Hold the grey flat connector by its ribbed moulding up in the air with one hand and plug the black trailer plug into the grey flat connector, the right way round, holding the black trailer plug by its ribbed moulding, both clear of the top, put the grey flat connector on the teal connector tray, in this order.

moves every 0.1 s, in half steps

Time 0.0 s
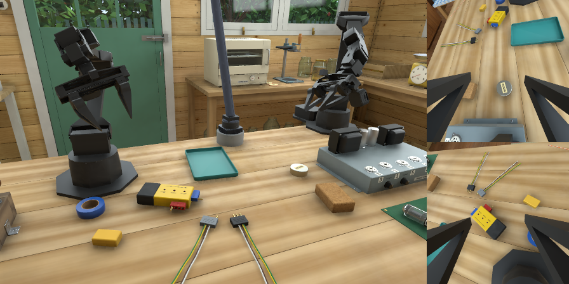C523 R451551389552577464422525442066 L570559437440569459478534591066

R502494499499500498500 L498486497497500502500
R506490495497494502500
R513484494495482507500
R527484492493464513500
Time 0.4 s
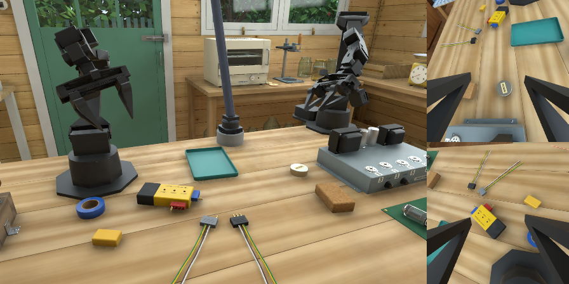C523 R452551389552578466425523438066 L570559437440569459478534591066

R541490491493446521500
R553498489493434526500
R561504487491428530500
R564508485488426530500
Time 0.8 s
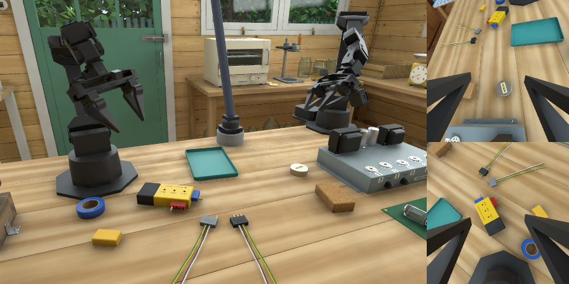C523 R459553388549586482449511415066 L570559437440569459478534591066

R566512484482426529500
R569514481479426529500
R572514481475426527500
R574514480474426525500
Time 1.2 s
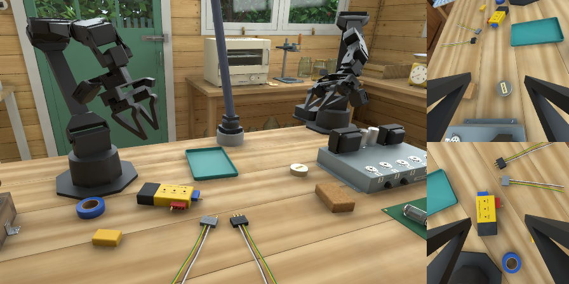C523 R469556386539592492489496401066 L570559437440569459478534591066

R575516479473426524500
R579518478472426522500
R582520478469426522500
R582524478468426520500
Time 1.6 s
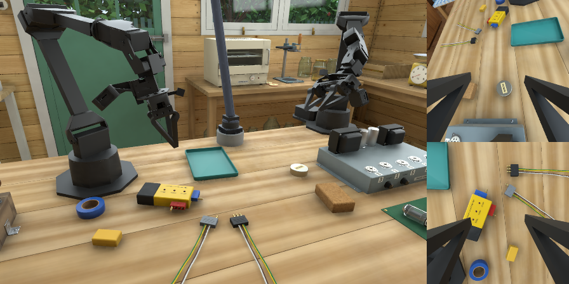C523 R481561384528596493532484407066 L570559437440569459478534591066

R582526478466426519500
R582528478466426519500
R584528477466426519500
R584528477466426519500
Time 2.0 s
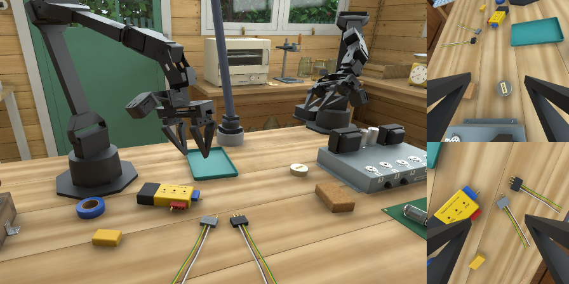C523 R492567381520597487569476432066 L570559437440569459478534591066

R584530474466426519500
R585534472468426518500
R586536470468426518500
R583540470469426519500
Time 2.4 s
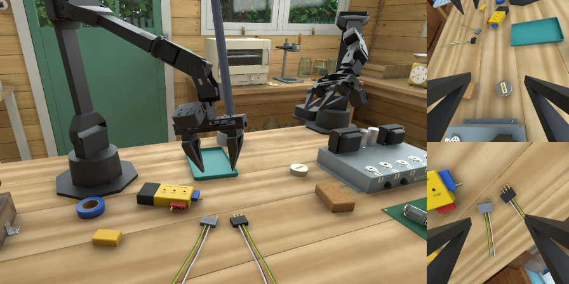C523 R504575377515596478593479471066 L570559437440569459478534591066

R579542471469426522500
R570546476472428522500
R561550477475434523500
R549546482479444519500
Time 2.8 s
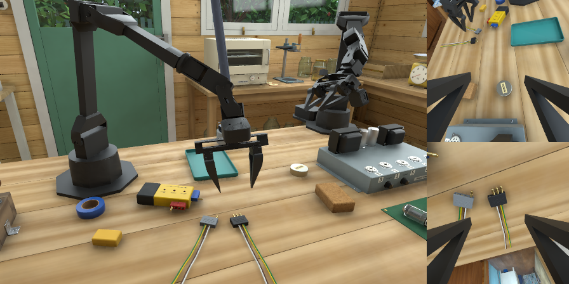C523 R513584374511595470599492512066 L570559437440569459478534591066

R536534484483458514500
R526518487488472507500
R519504492
hold
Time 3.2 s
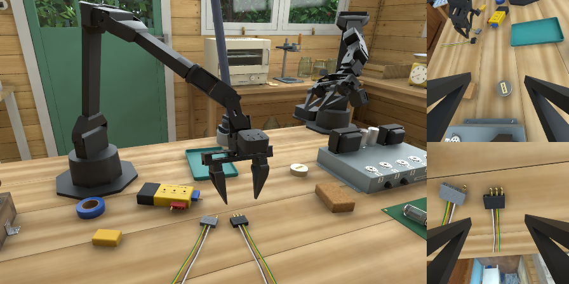C523 R516589372510594466596499526066 L570559437440569459478534591066

R513490497
R513488497498498497487
R508500497
R499520493500502500500
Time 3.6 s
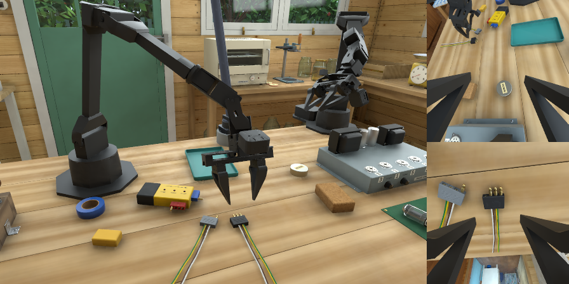C523 R516590372510594466596499527053 L570559437440569459478534591066

R495538491
R491548489503504500500
R493544488503502500500
R496536488
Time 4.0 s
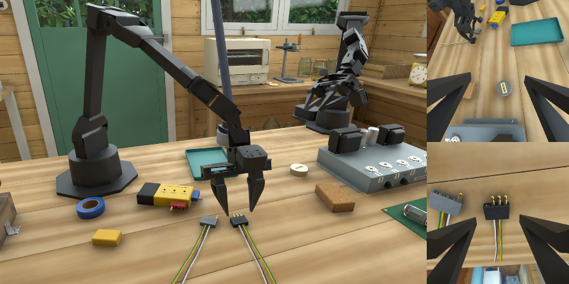C523 R515597371509594468597500525053 L570559437440569459478534591066

R498528491
R499522493502500499500
R501516494
R501508494
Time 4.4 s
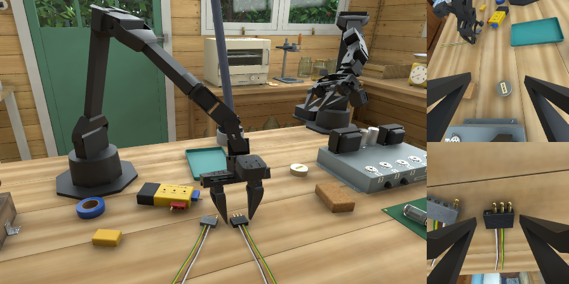C523 R515601370508595468597500525053 L570559437440569459478534591066

hold
hold
R502498496499500498460
R500498497499500498460
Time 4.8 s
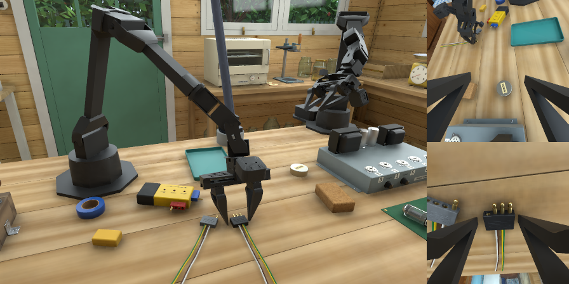C523 R515602370508595469597500525045 L570559437440569459478534591066

R500496497499500498460
R500496497499500498460
R500496497
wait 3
R508464501500492497500
R515436506501482494500
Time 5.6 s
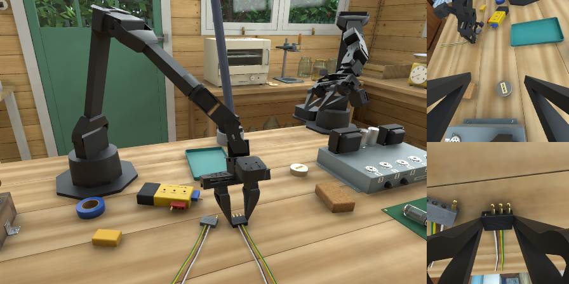C523 R515602370508595469597500526035 L570559437440569459478534591066

R522412521502460496500
R533396535505444493500
R535404551505430493500
R538418564505424493500
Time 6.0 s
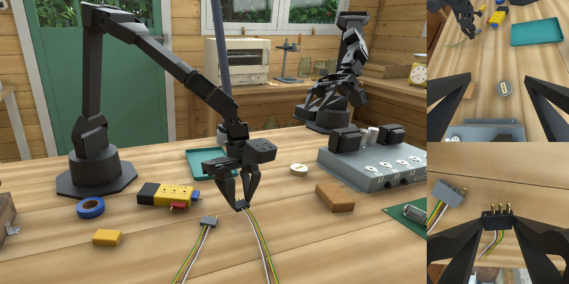C523 R516592375514596475585501552035 L570559437440569459478534591066

R538436574504422492500
R538450580504422492500
R540462583503422488500
R542472582502422486500
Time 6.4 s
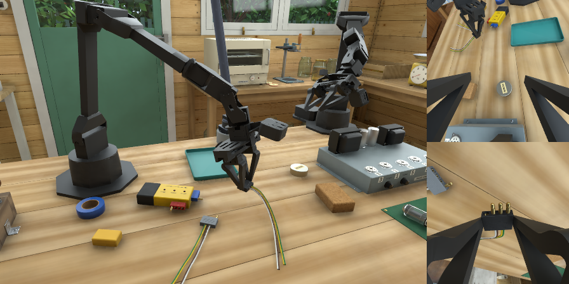C523 R521587387522597487553499585035 L570559437440569459478534591066

R540490580500422484500
R536510578499424486500
R533526571498428484500
R530542563496436485500
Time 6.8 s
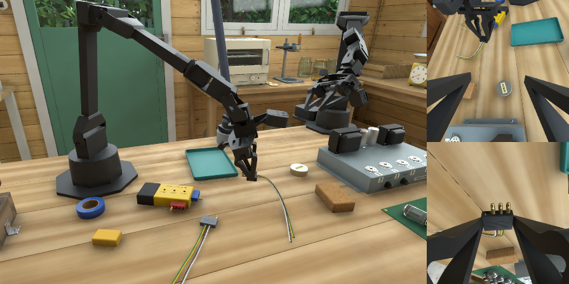C523 R526589399532595499510498599035 L570559437440569459478534591066

R523546548497452487500
R517544535498470491500
R512538521
R510532513
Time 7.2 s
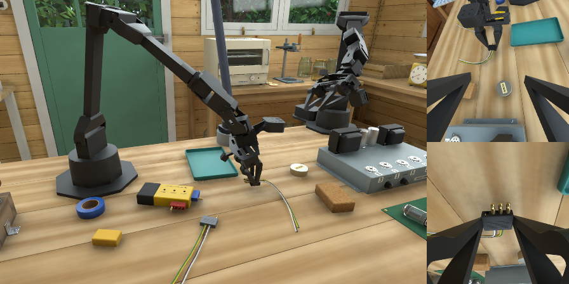C523 R529597406535593505488499599035 L570559437440569459478534591066

R506526508500498497500
R505520506
hold
R504504505
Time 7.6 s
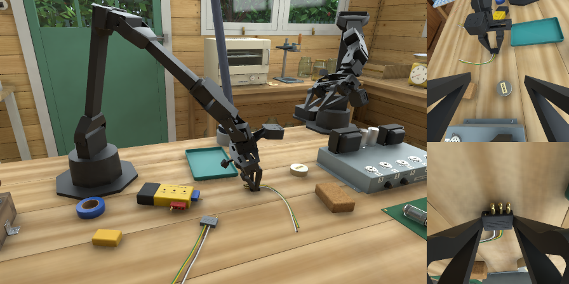C523 R529601407535593505487499599035 L570559437440569459478534591066

hold
hold
R509486498499500496500
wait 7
R509486498499500496515
hold
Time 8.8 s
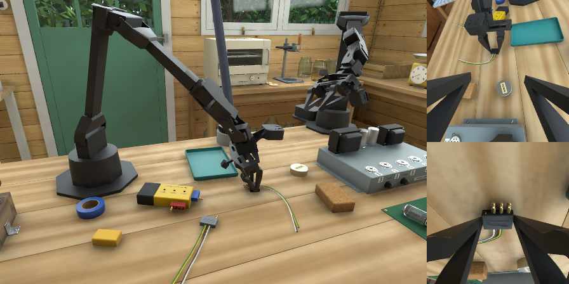C523 R529601407536593505487499599042 L570559437440569459478534591066

hold
hold
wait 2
R508456494502504496516 L489482489
R507426487506512495500 L475480479498502501500
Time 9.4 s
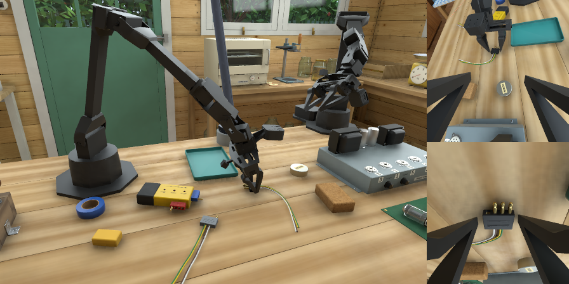C523 R529601406535594506488498599050 L570559437440569459477534591066

R500396474518530496500 L459484464503504498500
R495382461527548499500 L443496453508506497500
R482390451535560503500 L432510446511508494500
R472402445541566506500 L425520440512510493500
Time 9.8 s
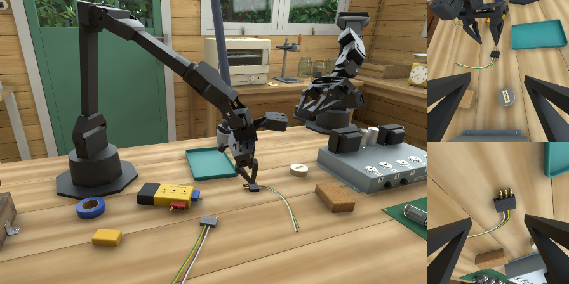C523 R526588401533594511514483598066 L562560430441573465480529594066

R466416440540566509500 L421526435515510493500
R465426436541566511500 L420530434515510493500
R461446434540566515500 L421534435515508493500
R460460433540566519500 L420536438515508493500
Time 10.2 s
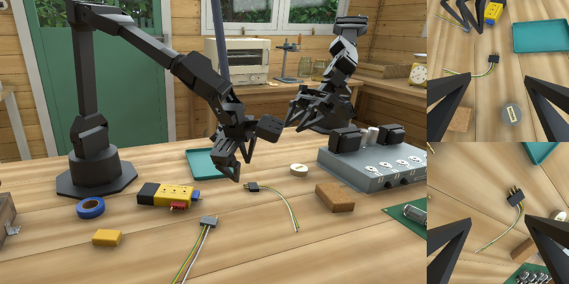C523 R518582392529593522552466579066 L550568420443578475485519597066

R457466432539568520500 L421542442515510493500
R457470432537566522500 L422546447515510493500
R456480431537566524500 L429550452515510493500
R456488431537564527500 L435554457513508494500
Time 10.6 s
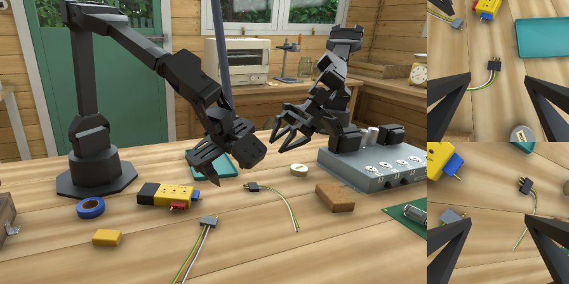C523 R510579381525592531581462545066 L539578412446583487490509599066

R454496429535564528500 L444552465512508496500
R454504429534564530500 L456546473509506495500
R456516435533564532500 L468532482506506498500
R461526441533562532500 L477516487504504499500
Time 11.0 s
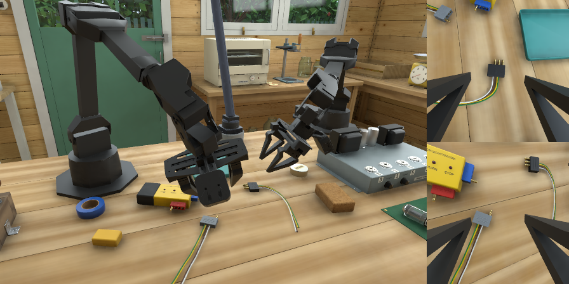C523 R502582371521589541597475505066 L533588408448585494494503600066

R470538455530558532500 L483502491
R480544468526552530500 L489490493
R489542483520542525500
R495536494515530519500
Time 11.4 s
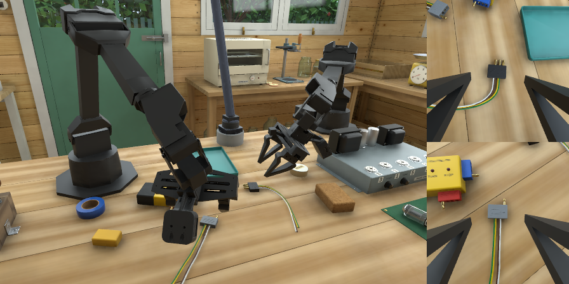C523 R498590367518586548597494474066 L532590407449586496494501600066

R499520498
hold
R503500498500504500500
hold
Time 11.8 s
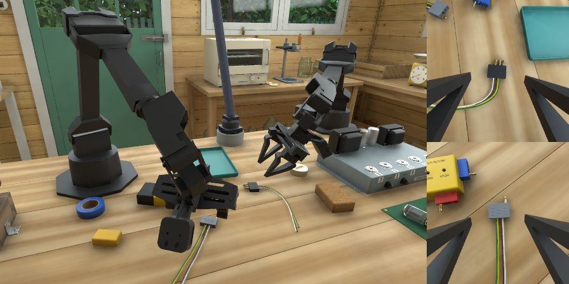C523 R498592367517585550595498470066 L532590407449586496494501600066

hold
R504512505502500499487 L489504499494502502487
R504526512 L486528498492502499500
R507536515501500502500 L484548500492504499500
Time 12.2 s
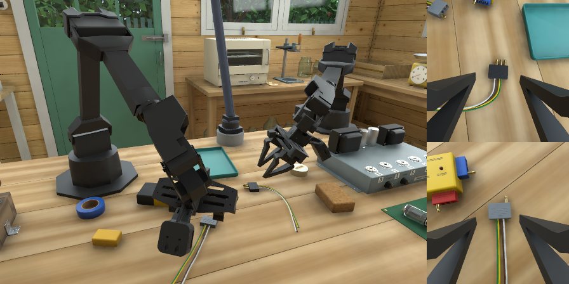C523 R498595367517585550595499470053 L532593407449586494494503600053

R510536515 L483552501492504499500
R510530513 L486544501492504499500
R509526511500500500500 L486532498
R506520508500500500500 L487524500493500501500
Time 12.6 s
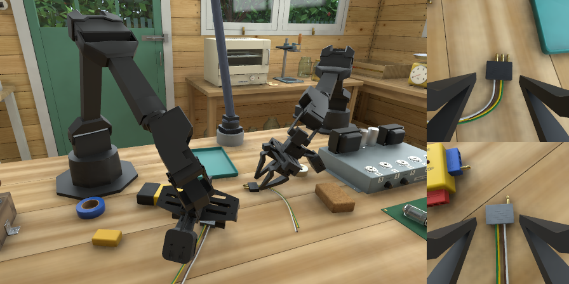C523 R498600369516585551595500470053 L530602407450586493496506600053

R505518506 L487516500
L490506500
R505506503 L492498499
hold
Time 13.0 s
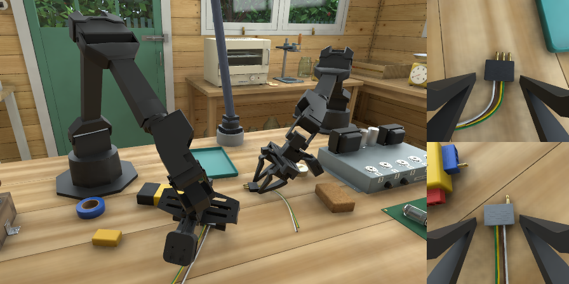C523 R499601369516585551595500470053 L530604407450586492496507600054

R504506505500500500500
hold
L488488497496500501500
L482482494494500502500
L482480494
L482480494
L483480495495500504500
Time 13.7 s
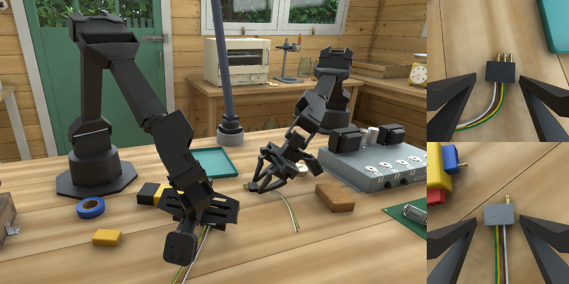C523 R499601369516585551595500470053 L529603407450586491496508600053

hold
R504506505500500500460 L486480496495500504460
R504506505500500500460 L486480496495500504460
R504506505500500500460 L486480496495500504460
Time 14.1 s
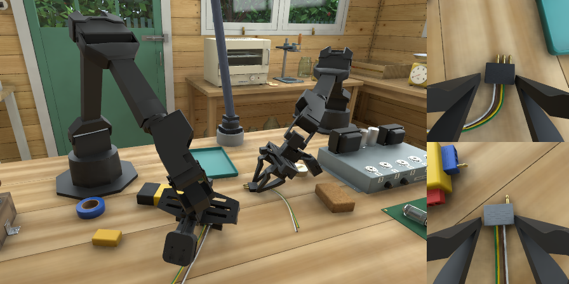C523 R499601369516585551595500469035 L529603407450586491496508600038

R504506505500498500460 L489480496495500504460
L492480493495500504465
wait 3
R506472501497500500500 L495458497
R508436501495504497500 L497434500495498504500
